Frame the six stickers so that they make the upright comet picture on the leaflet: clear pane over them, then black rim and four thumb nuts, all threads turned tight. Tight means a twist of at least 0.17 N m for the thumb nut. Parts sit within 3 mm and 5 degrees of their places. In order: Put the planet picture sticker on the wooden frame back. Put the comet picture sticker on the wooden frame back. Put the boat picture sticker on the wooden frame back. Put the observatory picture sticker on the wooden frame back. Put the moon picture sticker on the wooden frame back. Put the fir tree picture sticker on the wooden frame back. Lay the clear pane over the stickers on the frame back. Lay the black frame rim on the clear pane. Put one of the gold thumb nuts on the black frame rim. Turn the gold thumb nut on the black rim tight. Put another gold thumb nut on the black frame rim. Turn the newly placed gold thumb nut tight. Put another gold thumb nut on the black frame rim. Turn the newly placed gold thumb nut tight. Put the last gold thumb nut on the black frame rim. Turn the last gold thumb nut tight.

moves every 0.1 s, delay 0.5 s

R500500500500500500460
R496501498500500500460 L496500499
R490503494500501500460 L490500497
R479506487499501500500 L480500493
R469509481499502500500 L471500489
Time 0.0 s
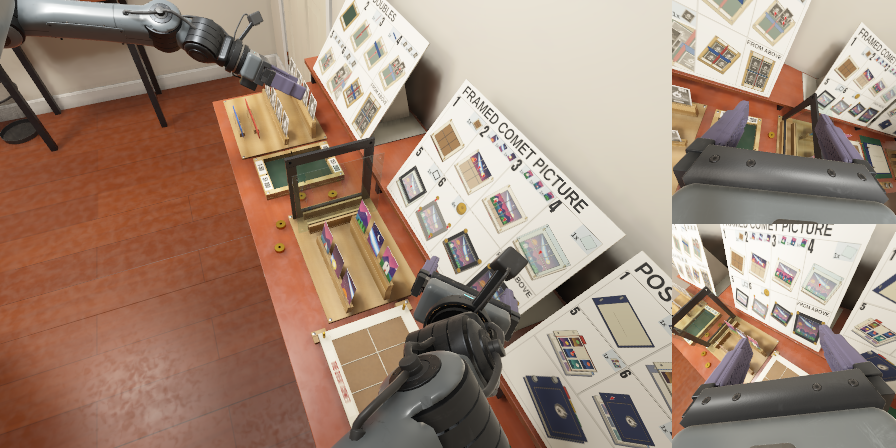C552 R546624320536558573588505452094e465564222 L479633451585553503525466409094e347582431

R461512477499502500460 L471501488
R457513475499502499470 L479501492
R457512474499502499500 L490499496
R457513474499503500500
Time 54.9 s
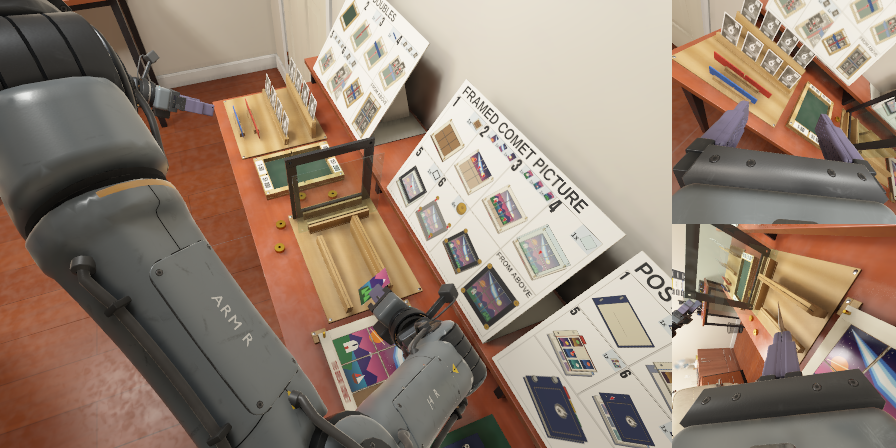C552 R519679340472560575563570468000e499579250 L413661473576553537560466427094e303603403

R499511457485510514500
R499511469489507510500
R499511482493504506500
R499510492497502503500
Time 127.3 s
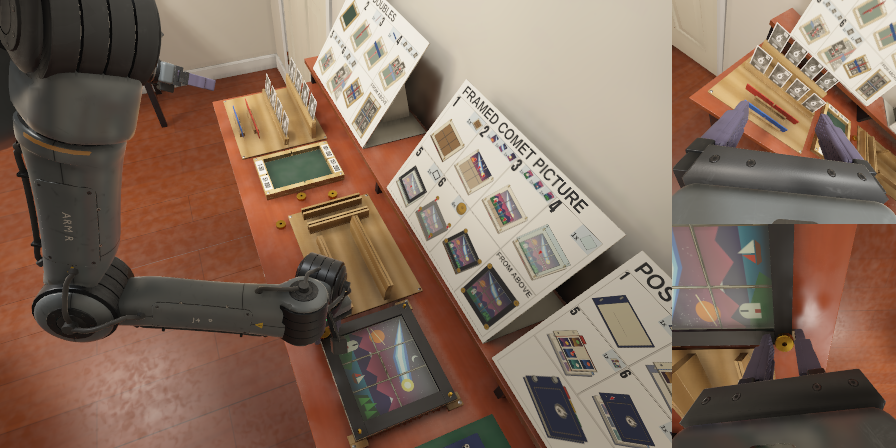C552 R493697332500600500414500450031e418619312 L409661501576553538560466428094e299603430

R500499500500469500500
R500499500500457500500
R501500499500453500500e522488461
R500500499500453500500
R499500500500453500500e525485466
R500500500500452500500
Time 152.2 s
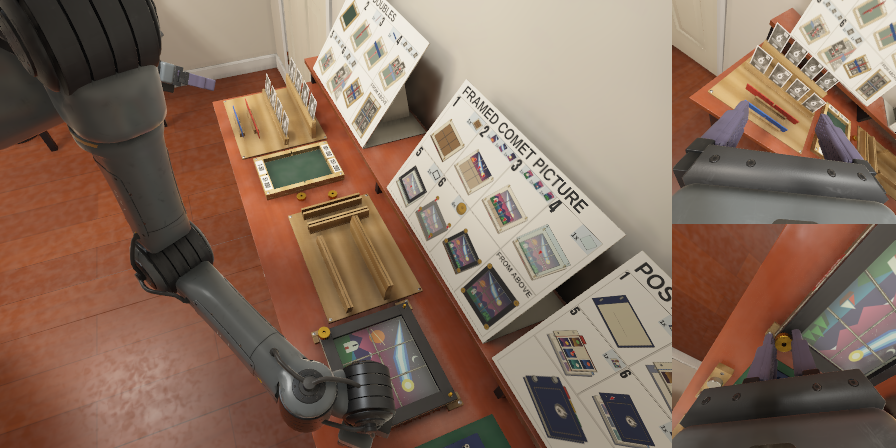C552 R510697287500600499551500586024e438627335 L409661501576553538560466428094e299603430

R500501500500511500500
hold
hold
hold
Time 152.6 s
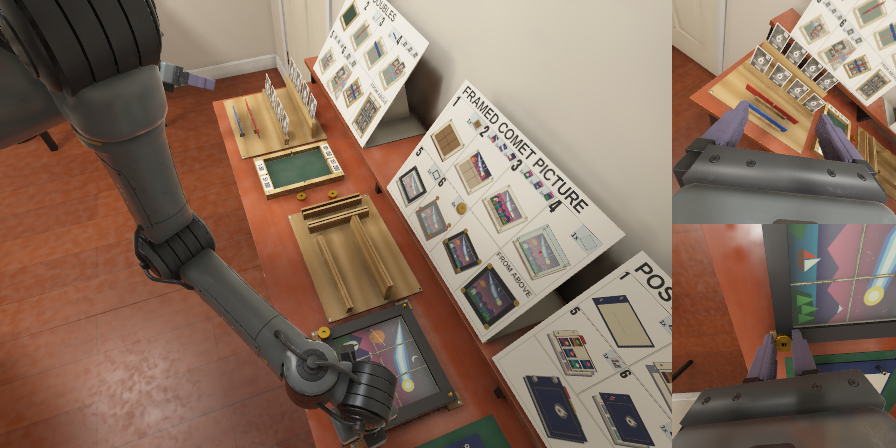C552 R510697287499600500596501527024e438627339 L409661501576553538560466428094e299603430

hold
hold
hold
R500499500500492500500
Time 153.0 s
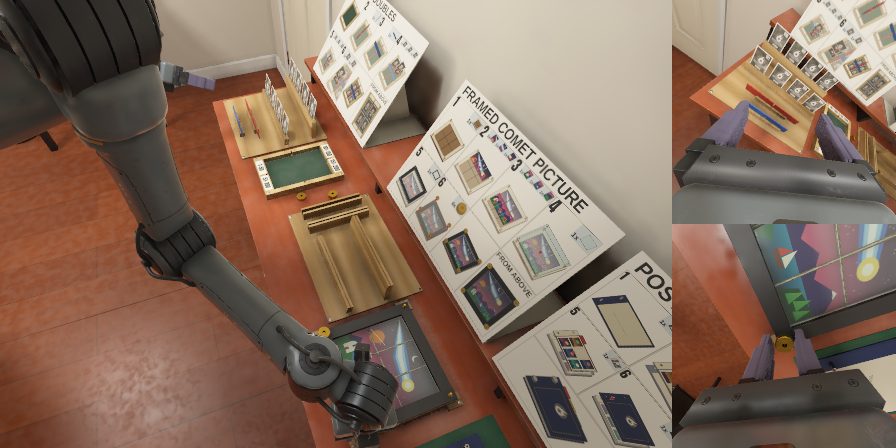C552 R510697287499600500598501517031e438627339 L409661501576553538560466428094e299603430

R500499500500482500500
R500499500500467500500
R500500500500453500500
R499500499500448500500
R499500499500447500500
R500500500500447500500e504500484
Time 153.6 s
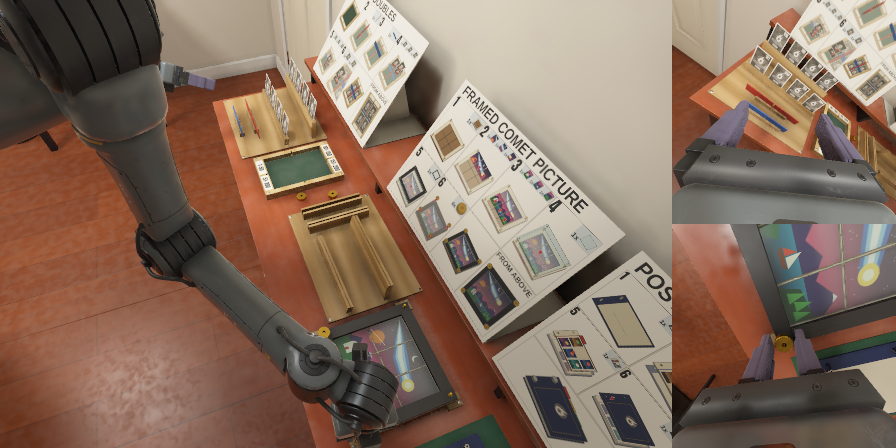C552 R510697287499600500595501530031e438627339 L409661501576553538560466428094e299603430

R501500500501447500500
R500500499501446500500
R500500500500446500500
R500500501500447500500
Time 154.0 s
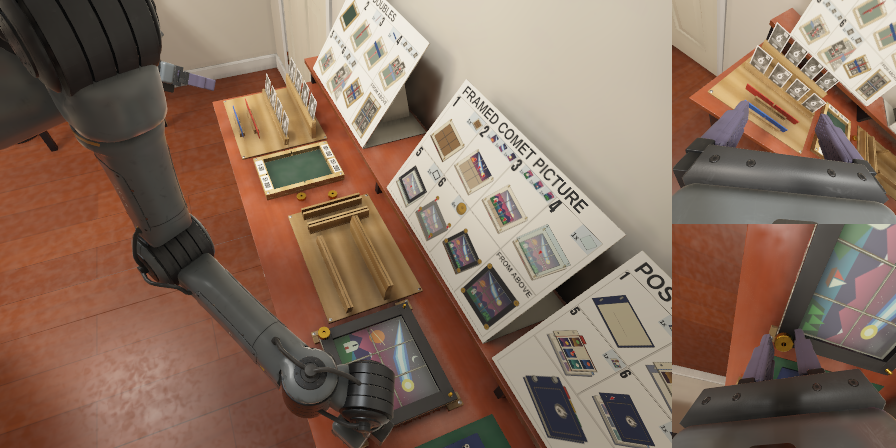C552 R509697287499600499547501588031e438627335 L409661501576553538560466428094e299603430

R500500500501447500500
R501500500501447500500
R500500500500447500500
R499500500500447500500
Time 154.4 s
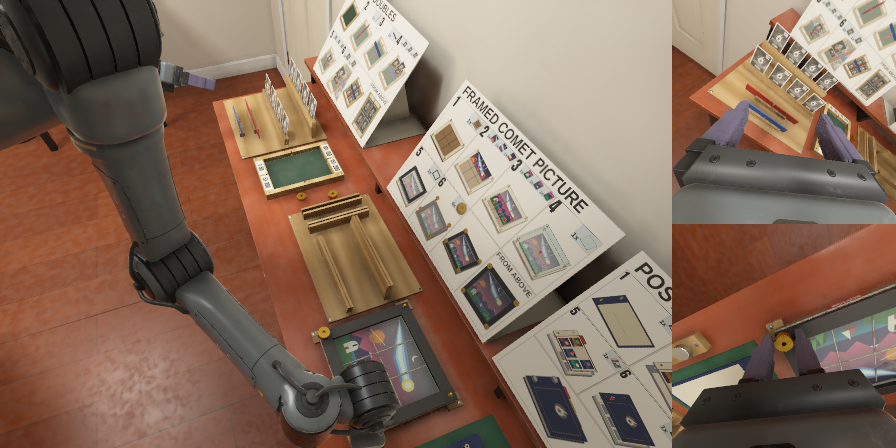C552 R510696287500600499466501594031e439627326 L409661501576553538560466428094e299603430

R500501500501447500500
R501500500501447500500e499485467
R500500500500447500500
R500500500500446500500e500484472
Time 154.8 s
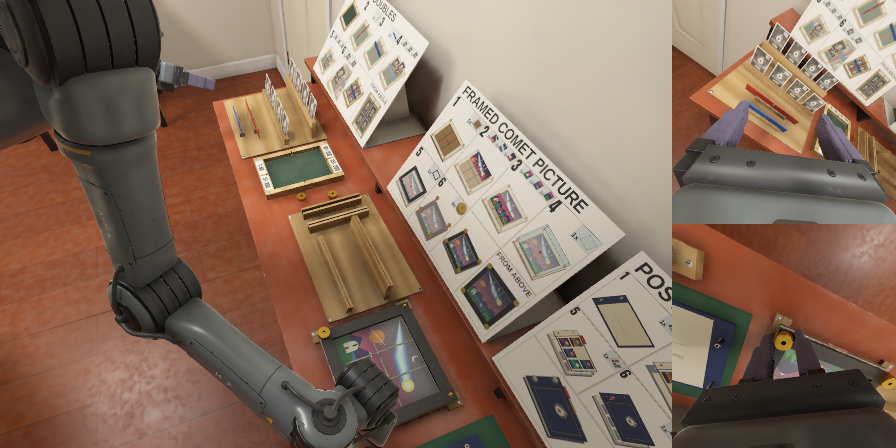C552 R510696287500600499408501539031e437623311 L409661501576553538560466428094e299603430

R500500499500446500500
R500500500500447500500e503482473
R500499500501447500500
R500499501501446500500e507481476
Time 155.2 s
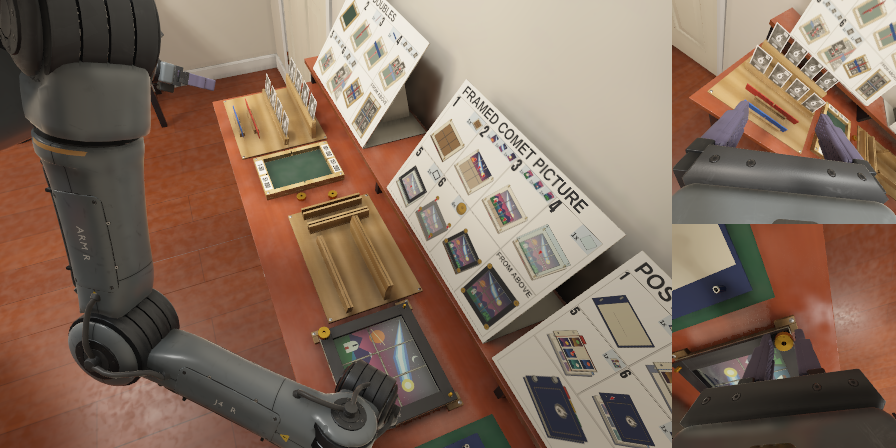C552 R510697288500600500409500458031e436616295 L409661501576553538560466428094e299603430

R501500500500450500486
R500500500500469500500
R500500500501489500500
R500500500501498500500
